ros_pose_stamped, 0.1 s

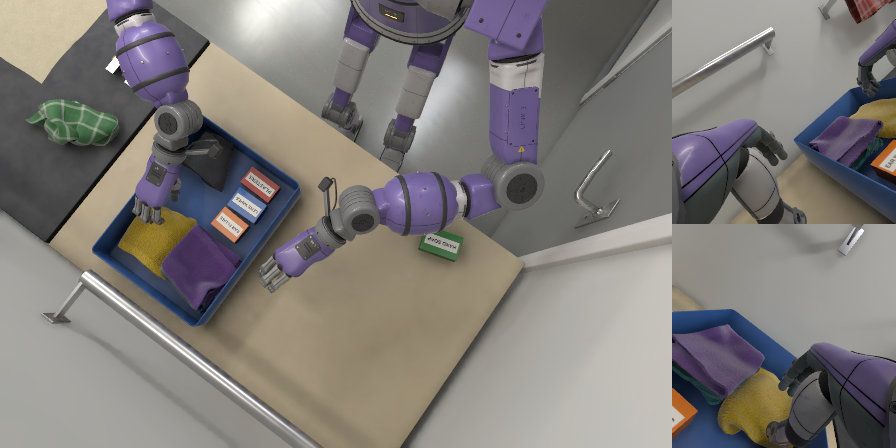R 560 -288 95, 27 -3 -96, 96 -11 27, 41, tips 15 19 124, 21 75 125, 4 75 125, -12 76 122. L 578 -8 137, 36 -21 -91, -78 46 -42, 66, tips 15 -6 124, 21 -87 125, 4 -87 125, -13 -87 122. Base. Camera 615 128 1302, -14 -6 -99, -40 92 0
right_pose: {position: {x: 0.5602, y: -0.2878, z: 0.0954}, orientation: {x: 0.740, y: 0.658, z: 0.090, w: 0.103}}
right_gripper: {position: 0.0414}
right_thumb: {thumb_x: 0.0149, thumb_y: 0.0188, thumb_z: 0.1241}
right_index: {index_x: 0.0211, index_y: 0.0751, index_z: 0.1255}
right_middle: {middle_x: 0.0043, middle_y: 0.0753, middle_z: 0.1252}
right_ring: {ring_x: -0.0122, ring_y: 0.0760, ring_z: 0.1215}
left_pose: {position: {x: 0.5777, y: -0.0077, z: 0.1370}, orientation: {x: -0.483, y: 0.848, z: -0.188, w: 0.108}}
left_gripper: {position: 0.0661}
left_thumb: {thumb_x: 0.0147, thumb_y: -0.0062, thumb_z: 0.1243}
left_index: {index_x: 0.0214, index_y: -0.0874, index_z: 0.1255}
left_middle: {middle_x: 0.0043, middle_y: -0.0873, middle_z: 0.1249}
left_ring: {ring_x: -0.0128, ring_y: -0.0875, ring_z: 0.1215}
base: {forward: 0.0000, left: 0.0000, turn_left: 0.000}

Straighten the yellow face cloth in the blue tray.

right_pose: {position: {x: 0.5623, y: -0.2951, z: 0.0724}, orientation: {x: 0.770, y: 0.621, z: 0.092, w: 0.114}}
right_gripper: {position: 0.0417}
right_thumb: {thumb_x: 0.0150, thumb_y: 0.0184, thumb_z: 0.1242}
right_index: {index_x: 0.0210, index_y: 0.0752, index_z: 0.1255}
right_middle: {middle_x: 0.0043, middle_y: 0.0759, middle_z: 0.1253}
right_ring: {ring_x: -0.0122, ring_y: 0.0758, ring_z: 0.1215}
left_pose: {position: {x: 0.5777, y: -0.0078, z: 0.1369}, orientation: {x: -0.483, y: 0.848, z: -0.188, w: 0.108}}
left_gripper: {position: 0.0667}
left_thumb: {thumb_x: 0.0148, thumb_y: -0.0057, thumb_z: 0.1243}
left_index: {index_x: 0.0214, index_y: -0.0875, index_z: 0.1255}
left_middle: {middle_x: 0.0043, middle_y: -0.0874, middle_z: 0.1249}
left_ring: {ring_x: -0.0128, ring_y: -0.0876, ring_z: 0.1216}
base: {forward: -0.0002, left: 0.0000, turn_left: 0.000}
